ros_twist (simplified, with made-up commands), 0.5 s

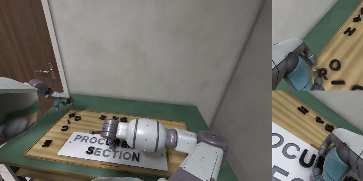R 582 -104 32, 0 0 -100, 99 -13 0, 24, tips 25 27 134, 25 87 136, 9 56 79. L 802 286 116, 0 0 -100, -83 56 0, 23, tips 24 -28 134, 25 -88 135, 9 -54 93. Base. Camera 28 -204 689, 89 -4 -46, -2 -100 5

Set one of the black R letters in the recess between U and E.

right_twist: {linear: {x: -0.001, y: -0.003, z: -0.008}, angular: {x: 0.00, y: 0.00, z: 0.00}}
right_gripper: {position: 0.009}
right_thumb: {thumb_x: 0.000, thumb_y: 0.000, thumb_z: 0.000}
right_index: {index_x: 0.000, index_y: 0.000, index_z: 0.000}
right_middle: {middle_x: 0.000, middle_y: 0.000, middle_z: 0.000}
left_twist: {linear: {x: 0.000, y: 0.000, z: 0.000}, angular: {x: 0.00, y: 0.00, z: 0.00}}
left_gripper: {position: 0.023}
left_thumb: {thumb_x: 0.000, thumb_y: 0.000, thumb_z: 0.000}
left_index: {index_x: 0.000, index_y: 0.000, index_z: 0.000}
left_middle: {middle_x: 0.000, middle_y: 0.000, middle_z: 0.000}
cmd_vel: {linear: {x: 0.000, y: 0.000}, angular: {z: 0.000}}
